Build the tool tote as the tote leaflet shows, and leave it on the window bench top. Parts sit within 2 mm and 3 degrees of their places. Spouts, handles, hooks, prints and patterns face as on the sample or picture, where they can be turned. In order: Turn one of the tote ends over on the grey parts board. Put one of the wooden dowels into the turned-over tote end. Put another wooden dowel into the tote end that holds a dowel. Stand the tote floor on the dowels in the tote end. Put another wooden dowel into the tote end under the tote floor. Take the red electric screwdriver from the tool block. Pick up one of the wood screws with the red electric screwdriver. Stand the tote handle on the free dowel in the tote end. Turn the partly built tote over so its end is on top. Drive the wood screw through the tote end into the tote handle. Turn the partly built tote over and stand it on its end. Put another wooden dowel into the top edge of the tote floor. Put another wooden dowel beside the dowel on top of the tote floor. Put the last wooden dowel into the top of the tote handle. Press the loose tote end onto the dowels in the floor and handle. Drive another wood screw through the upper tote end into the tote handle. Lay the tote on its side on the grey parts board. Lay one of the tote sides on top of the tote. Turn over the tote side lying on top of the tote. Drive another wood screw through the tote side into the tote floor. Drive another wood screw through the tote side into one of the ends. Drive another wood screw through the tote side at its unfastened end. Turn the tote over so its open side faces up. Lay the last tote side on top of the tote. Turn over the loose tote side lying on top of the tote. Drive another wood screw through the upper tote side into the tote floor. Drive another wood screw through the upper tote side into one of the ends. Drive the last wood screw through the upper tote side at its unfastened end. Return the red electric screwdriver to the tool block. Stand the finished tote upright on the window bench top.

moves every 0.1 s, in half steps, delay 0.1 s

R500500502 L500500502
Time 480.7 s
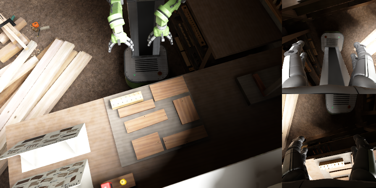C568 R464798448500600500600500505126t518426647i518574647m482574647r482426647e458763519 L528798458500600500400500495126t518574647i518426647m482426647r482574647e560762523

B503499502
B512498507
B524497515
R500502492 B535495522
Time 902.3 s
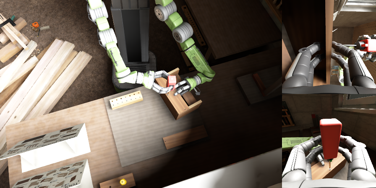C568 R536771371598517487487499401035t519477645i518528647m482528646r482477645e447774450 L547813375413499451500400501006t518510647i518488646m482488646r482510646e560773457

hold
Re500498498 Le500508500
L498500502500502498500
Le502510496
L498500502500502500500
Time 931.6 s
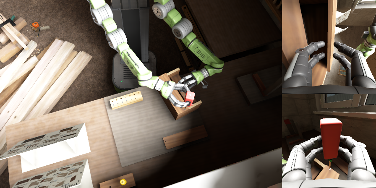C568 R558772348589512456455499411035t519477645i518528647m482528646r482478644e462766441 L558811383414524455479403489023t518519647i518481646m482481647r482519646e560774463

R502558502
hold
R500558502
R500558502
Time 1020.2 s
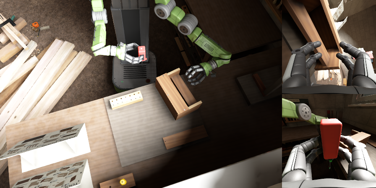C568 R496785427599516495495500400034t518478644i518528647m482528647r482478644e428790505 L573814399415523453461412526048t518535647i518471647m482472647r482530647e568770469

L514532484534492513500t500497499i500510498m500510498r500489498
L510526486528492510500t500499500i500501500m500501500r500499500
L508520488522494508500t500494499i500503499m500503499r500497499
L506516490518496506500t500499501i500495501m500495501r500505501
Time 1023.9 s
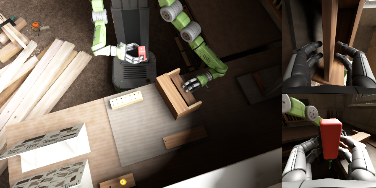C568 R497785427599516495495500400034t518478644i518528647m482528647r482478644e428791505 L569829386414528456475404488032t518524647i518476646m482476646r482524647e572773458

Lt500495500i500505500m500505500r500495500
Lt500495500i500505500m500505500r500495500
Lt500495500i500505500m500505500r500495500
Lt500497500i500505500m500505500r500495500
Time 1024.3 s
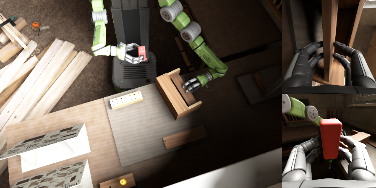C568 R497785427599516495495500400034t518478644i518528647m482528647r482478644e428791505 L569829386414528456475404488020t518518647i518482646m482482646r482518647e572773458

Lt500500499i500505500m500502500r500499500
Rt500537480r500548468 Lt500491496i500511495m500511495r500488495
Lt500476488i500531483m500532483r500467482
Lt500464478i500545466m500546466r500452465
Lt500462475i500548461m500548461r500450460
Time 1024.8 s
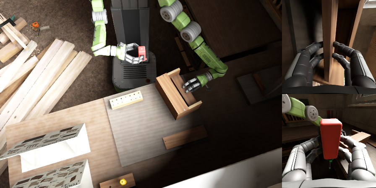C568 R497785426599516495495500400034t518478644i518528647m482529647r482478644e428791505 L568829386414527456475404488014t518515646i518485646m482485646r482515646e572773458

L498492502502500496500t500464476r500452462
L498486502504500492500m500549461
L496474502506500486500i500549461
L494462500510500480500t500466477
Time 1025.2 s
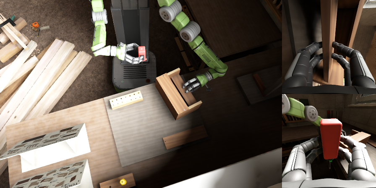C568 R497785426599516495495500400034t518478644i518528647m482529647r482478644e428791505 L568828386415530457474404486012t518513645i518485646m482485646r482513645e570773459

L492454500512500474500
L492452498512500472500
L490450498514500472500
L490452496517500470500
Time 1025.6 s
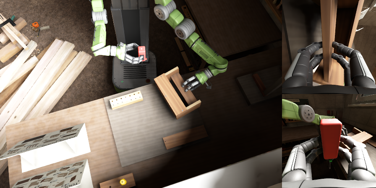C568 R496785427599516495495500400034t518478644i518528647m482529647r482478644e428791505 L567821386421546460458411479012t519513645i518485646m482485646r482513645e563772463

L488454496517500470500
L486456496515500468500
L484460496515500468500
L484462494517502468500
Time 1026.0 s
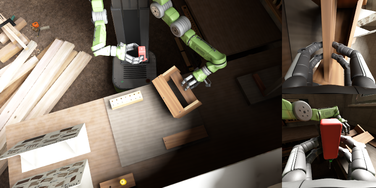C568 R497785426599516495495500400034t518478644i518528647m482529647r482478644e428791505 L565813384434567466440426469011t519513645i518485646m482485646r482513645e556768464

L482468494517502468500
L482470494517500468500
L482476496517500470500
L484476494515500468500
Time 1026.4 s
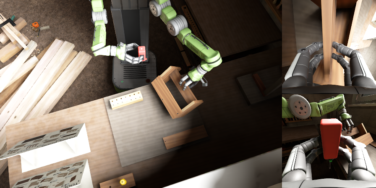C568 R496785427599516495495500400034t518478644i518528647m482529647r482478644e428791505 L562808383450583474426444463011t519513645i518486645m482486645r482513645e550764463

L484474494515500468500
L484474496517500468500
L484468496517500468500t500465478i500547463m500547464
L484460496515500470500t500464476i500545465m500545466r500451459
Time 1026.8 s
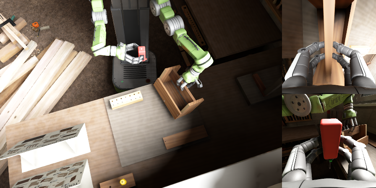C568 R496785426599516495495500400034t518478644i518528647m482529647r482478644e428791505 L559804382474596487415471456011t519514646i518487644m482488644r482515647e545760459

L482454494512500472500t500461474i500542469m500542470r500449456
L484458496510500476500
L488464498508502482500
L492474502504502488500e490476490
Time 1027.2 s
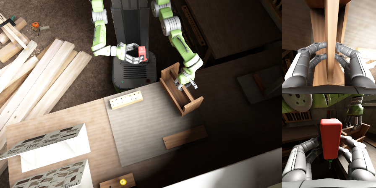C568 R497785426599516495495500400034t518478644i518528647m482529647r482478644e428791505 L557798380495600498411494454011t519515647i518489643m482490643r482516648e540754454

L496484502502500494500i500542471m500541471e496484496
Le500492498
hold
L498490504
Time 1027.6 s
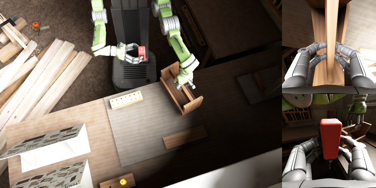C568 R497785426599516495495500400034t518478644i518528647m482529647r482478644e428790506 L556796380501600500411501455011t519515647i518489643m482489643r482516647e538752453

hold
Li500543469r500449455 B502500498
B509500491
B520500480
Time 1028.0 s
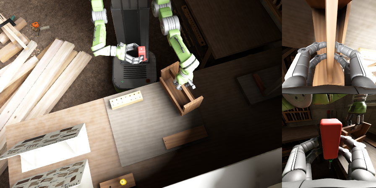C568 R496785426599516495495500400034t518478644i518528647m482529647r482478644e428790505 L556796380500600500411500455011t519515647i518488643m482489643r482516647e538752453

B532499468
B541499458
Lt500461473i500543470m500542472r500449454 B547499452
B549499450
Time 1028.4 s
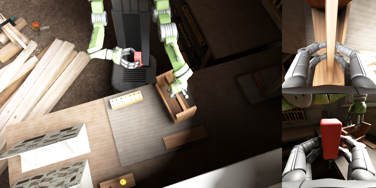C568 R489784414598516486486499401034t518478644i518528647m482529647r482478644e427790497 L545796363500600500407500463011t519515647i518488643m482489643r482515647e532751436

B547498452
B541499458
Lm500543469 B532499467
B520500479
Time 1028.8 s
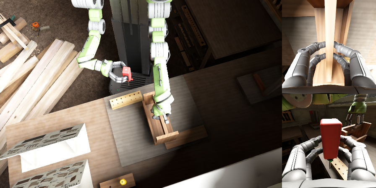C568 R473785391595516473472500404034t518478644i518528647m482529647r482478644e424790485 L521797333501600501403501476011t519514646i518487644m482488644r482514647e520751410

Lt499463474i500545467m500544468r500450455
hold
hold
Ri501445466m501446467r500548467
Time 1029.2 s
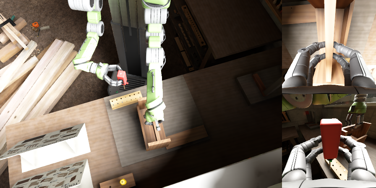C568 R469785388594516469469500405034t518478644i518528647m482529647r482478644e423789483 L514796327501600500402501480011t518514646i518487644m482487644r482514646e516752404

hold
hold
hold
hold
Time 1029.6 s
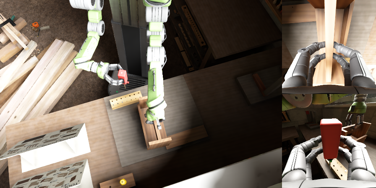C568 R469785388594516469469500405034t518478644i518528647m482529647r482478644e423790482 L515796328501600500402501479011t518514646i518487644m482487644r482514646e516751403

hold
Li500545468m500544469
L500492506
L498494502500500500500
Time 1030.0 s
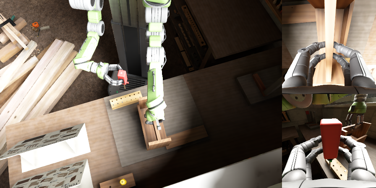C568 R469785388594516469469500405034t518478644i518528647m482529647r482478644e423790482 L515796328501600500402501480011t518514646i518487644m482487644r482514646e516752403

hold
hold
hold
hold
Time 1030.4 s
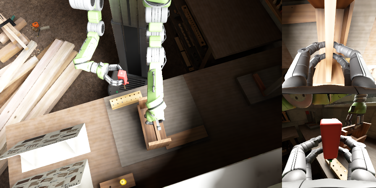C568 R469785388594516469469500405034t518478644i518528647m482529647r482478644e423790482 L515797327501600501402501480011t518514646i518487644m482487644r482514646e516752403

hold
hold
hold
R494484492 L492492502500510500500t501463474i500544469r500450454
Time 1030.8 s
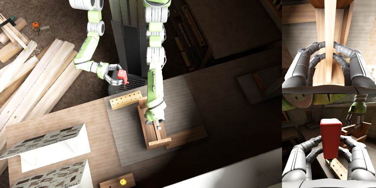C568 R469785388594516469469500405034t518478644i518528647m482529647r482478644e423790482 L515796328501600500402501480011t518514646i518487644m482487644r482514646e516752403

R488466480 L482490500500522500500
R481440462e496500474 L468490497498538498500e486494494
R473422446e483492416 L458490495498554496500e482498492
R465406437e478484398 L452492495498564496500e478506490
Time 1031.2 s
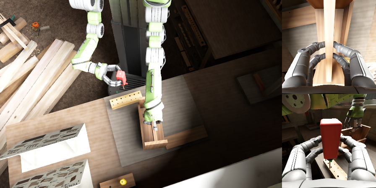C568 R468780385594516469469500405034t518478644i518528647m482529647r482478644e422789476 L513797327502600501401502490011t519514646i518487645m482488644r482514646e515752402

R459402439e476476398 L448492495500566496500e478510488
R453398447500504500500e476468412 L448490493498566498500e476508488
R445398459498510500500e473466430 L450490495498568498500e478510490
R434400481498522500500e477468464 L452490497496568498500e478510490
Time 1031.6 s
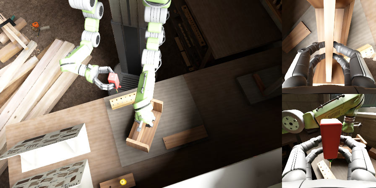C568 R459759369594516469468500405034t518478644i518528647m482529647r482478644e417784456 L501797324505600498409505541011t519514646i518487645m482487644r482514646e510754400

R426406503500532500500 L450488497496568498500
R424410525500538500500 L450488497496566498500
R425416539498538498500 L450490495496566498500t499463474m500544470r500450453
R437426541498534498500 L450492493496566498500
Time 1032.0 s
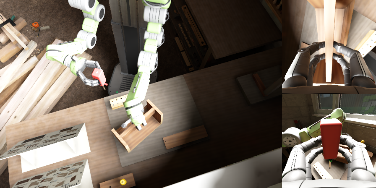C568 R444739367585517451450500413034t518478644i518528647m482529647r482478644e413778453 L491797323505600493440508580011t519514646i518487645m482487644r482514646e505757399

R449438537498526500500 L452492493496568498500
R463450529500518500500 L454492493496568500500
R476462524500510500500 L452492493496568500500
R488474518500506500500 L452490493494566502500
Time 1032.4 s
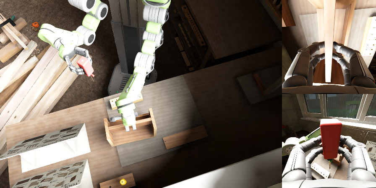C568 R432726374574516435434500425034t518478644i518528647m482529647r482478644e412775456 L480797320502599489485511598011t518514646i518487645m482487645r482514646e501759398

R492484512e498494498 L454490493494566502500e484514486
R496490508 L454490495496566502500
R500494506 L454492495496568502500
R502496506498500500500 L452490493496568502500
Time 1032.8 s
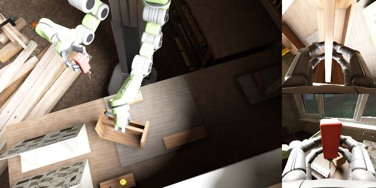C568 R429723376572516433432500427034t518478644i518528647m482529647r482478644e411774456 L471797318496599486527514595011t518513646i518487645m482487645r482514646e498762395

L454492493496566502500
L454490493496566504500t500464475i500546468m500546468
L456490493496566504500
L458492493496560504500
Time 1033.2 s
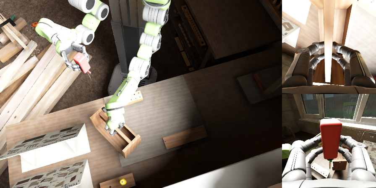C568 R429722376572516432432500427034t518478644i518528647m482529647r482478644e411774457 L459798316487598488573517566011t518513645i518486645m482486645r482513646e495761391

L464496495498554504500
L474508500498538504500
L486516500498524502500
Rt500537479i501445466m501446467r501548466 L496522502
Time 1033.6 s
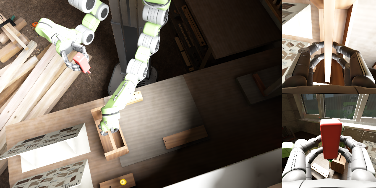C568 R429722376572516432432500427034t518478644i518528647m482529647r482478644e411774457 L451799314481598493592520534011t518513645i518486645m482486646r482513646e492760388

L502520504
L506518506500500502500
L508510506498500504500i500546466m500546467
L516500506496500508500
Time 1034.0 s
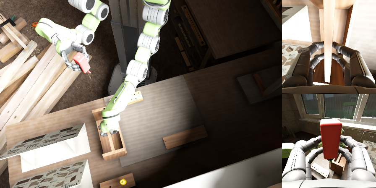C568 R429722376572516432432500427034t518478644i518528647m482529647r482478644e411774457 L450806314480598494593521529011t518513645i518486646m482486646r482513645e492762388

L526496512496500512500
L538492515496500518500t500465477i500548465m500548466r500452456
L546490517494500522500
L548492517494500522500
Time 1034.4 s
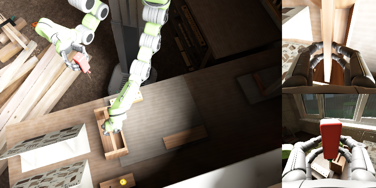C568 R429722376572516432432500427034t518478644i518528647m482529647r482478644e411774457 L454805315471595491591530528011t518512645i518485646m482485646r482512645e497767391

L548492517494500522500
L548494519494500520500
L546496519494500520500
L546496517494500520500
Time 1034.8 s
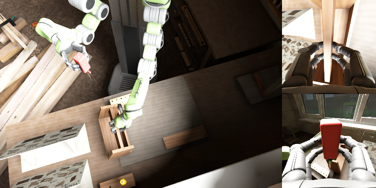C568 R429722376572516433432500427034t518478644i518528647m482529647r482478644e411774456 L463804318456589486585546526011t518512645i518485646m482486646r482512645e506774398

L546498517494500520500
L546502517494500520500
L546506517494502520500
L546508517494502520500
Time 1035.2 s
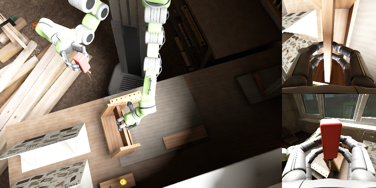C568 R429722376572516433432500427034t518478644i518528647m482529647r482478644e411774456 L471803321443580481576560524011t518512645i518485646m482486646r482512645e514780405

L544512517494500520500
L544514515496500518500
L544518515496500518500t500466477i500548464m500547465
L542522515494500518500
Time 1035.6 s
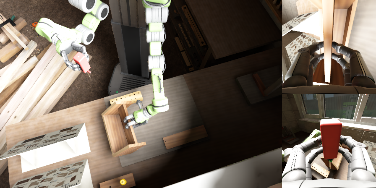C568 R429722376572516433432500427034t518478644i518528647m482529647r482478644e411774456 L479805323432570478567571521011t518512645i518485646m482486646r482512645e519784411

L540524515494500518500
L538528515496502518500
L536530513496502518500i500547466m500546467
L534534513496500516500
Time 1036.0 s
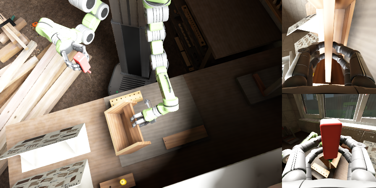C568 R429722376572516433432500427034t518478644i518528647m482529647r482478644e411774456 L487808326423558475555581517011t518513645i518486645m482486645r482513645e524788416

L532536513496500516500
L528536510496500514500
L526536508496500514500i500545468m500545469
L520534508498500510500
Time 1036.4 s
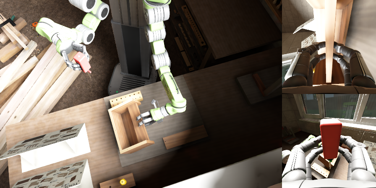C568 R430722376572516433432500427034t518478644i518528647m482529647r482478644e411774456 L495814328414543472541590512011t518513646i518487644m482487644r482514646e526791419

Ri501445467m501446467r501549466 L516532508498500508500
L512528506498502506500t500463475i500544470m500543471r500450454
L508528504500502504500
L506524504500500504500
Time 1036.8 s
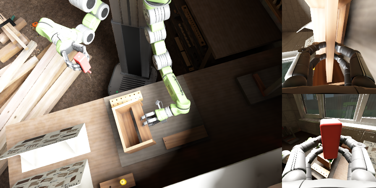C568 R430722376572516433432500427034t518478644i518529647m482529647r482478644e411774456 L500819330410534471533594509011t518514646i518488643m482488643r482515646e529792419

L506526506500500504500i500543472m500542473r500450453
L506524508500500502500
L506522508500500502500
L504518506
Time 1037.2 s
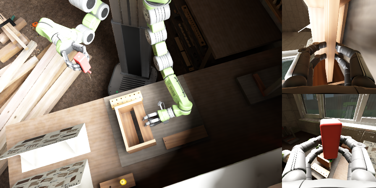C568 R430722376572516432432500427034t518478644i518529647m482529647r482478644e411774456 L503823330408528471527596508011t518515646i518488643m482488643r482515647e530792418

L500516504
L498510504502500496500t500462473i500541473m500541474r500449451
hold
hold
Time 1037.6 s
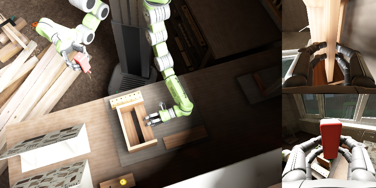C568 R430722376572516432432500427034t518478644i518529647m482529647r482478644e411774456 L504825331408524471523597507011t518515647i518489643m482489643r482515647e531792418

R498498502
Lt500469482i500533483m500532483r500456466
Lt500489495i500512496m500512496r500482492
L496502504502500496500t500501500i500500501m500500501r500501500
Ri501445467m501446467r501549466 L498498504500500498500i500499501m500499501
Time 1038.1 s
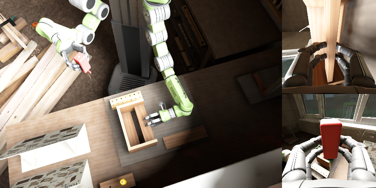C568 R430722376572516432432500427034t518478644i518529647m482529647r482478644e411774456 L504825331408524470523597507011t518516647i518489643m482489643r482516647e531792418

Ri501445466m501446467r501549465 L500496504500500500500t500500499i500498500m500498500r500500499
Ri501445466m501446467r501549465 L502496506t500501499i500498500m500498500r500500499
Ri501445467m501446467r501549466 L508494506t500504499i500493500m500493500r500505499
Ri501445467m501446468r501549466 L524492510500500498500t500511499i500485502m500485502r500511499
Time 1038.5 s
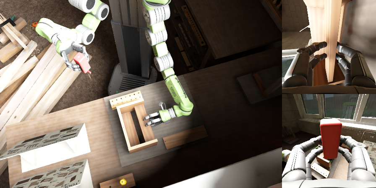C568 R429722376572516432432500427034t518478644i518529647m482529647r482478644e411774456 L504825331407524470523597507016t518519647i518487644m482487644r482519648e531793418

Ri501445467m501446468r501549466 L538488515502500496500t500517499i500480502m500481502r500518498
Ri501445467m501446468r501549466 L550486515506498490500t500518499i500478502m500479502r500519499
Ri501445467m501446467r501549465 L554482511512494484500t500516500i500479501m500479501r500517500
Ri501445467m501446467r501549465 L548482501524484476500t500515501i500480501m500479501r500516501
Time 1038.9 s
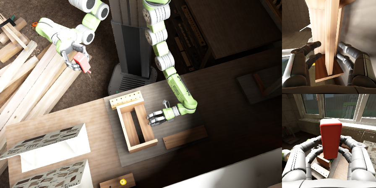C568 R430722376572516432432500427034t518478644i518529647m482529647r482478644e411774456 L512823333409528470526596509052t518536646i518468646m482469646r482535646e533792419

Ri501445467m501446468r501549466 L542484491535472471500t500512500i500485500m500484500r500513500
Ri501445467m501446468r501549466 L536490485541462469500t500508500
Ri501445467m501446467r501549465 L534498479545454469500
Ri501445467m501446467r501549465 L538506475547448471500
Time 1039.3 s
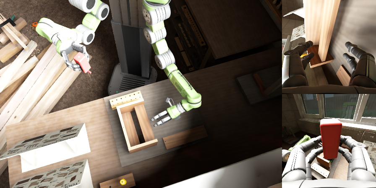C568 R430722376572516433432500427034t518478644i518529647m482529647r482478644e411774456 L521821332420548465538587532086t518551646i518449647m482449647r482550647e532790421

Ri501445467m501446467r501549465 L544510473548444473500
Ri501445467m501446468r501549466 L551514471548440477500
Ri501445467m501446468r501549466 L557514471548440477500
Ri501445467m501446467r501549465 L565516471548440477500
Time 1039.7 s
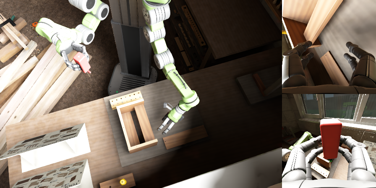C568 R429722376572516432432500427034t518478644i518529647m482529647r482478644e411774456 L530824326447576461533560572090t518553646i518447646m482447647r482553646e531787418

Ri501445467m501446467r501549465 L571516469548442477500
Ri501445467m501446467r501549465 L575514471544446477500
Ri501445467m501446467r501549465 L576512473540450477500
Ri501445467m501446467r501549465 L568510479534458479500
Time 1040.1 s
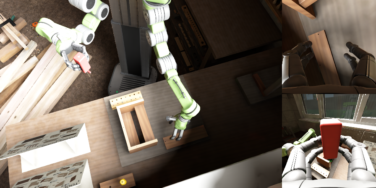C568 R430722376572516432432500427034t518478644i518529647m482529647r482478644e411774456 L545828319475594475503527596090t518553646i518447646m482447647r482553646e534779404

Ri501445467m501446467r501549465 L558506483526468480500
Ri501445467m501446467r501549465 L548504489520476484500
Ri501445467m501446467r501549465 L538504493514482486500
Ri501445467m501446467r501549465 L526502496510488490500
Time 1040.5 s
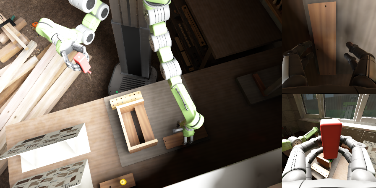C568 R430722376572516432432500427034t518478644i518529647m482529647r482478644e411774456 L561831314495600495476504597090t518553646i518447646m482447647r482553646e538768391

Ri501445467m501446467r501549465 L516500500506492494500
Ri501445467m501446467r501549465
Ri501445467m501446467r501549465
Ri501445467m501446467r501549465
